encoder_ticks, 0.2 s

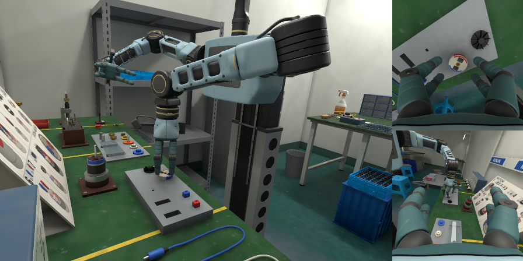R joints -41 117 12 94 24 78 137, 449 -239 288, 2 100 -7, 98 -1 20, 112, tips 19 -66 131, 19 66 131, -19 66 131, -19 -66 131. L joints 93 44 -109 113 -96 73 -49, 419 146 64, 1 0 -100, -48 -88 0, 54, tips 19 35 131, 19 -35 131, -19 -35 131, -19 35 131. Torso joints 685. Base. Camera 680 663 323, -55 -79 -26, -83 55 6
1586,3374,2185,3113,2315,2937,3611,112,19,-66,131,19,66,131,-19,66,131,-19,-66,131,3103,2554,808,3336,960,2881,1485,54,19,35,131,19,-35,131,-19,-35,131,-19,35,131,685,0,0,2048

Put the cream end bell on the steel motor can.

1588,3374,2184,3113,2315,2937,3612,112,19,-66,131,19,66,131,-19,66,131,-19,-66,131,3109,2552,802,3335,966,2880,1485,55,19,35,131,19,-35,131,-19,-35,131,-19,35,131,684,0,0,2048
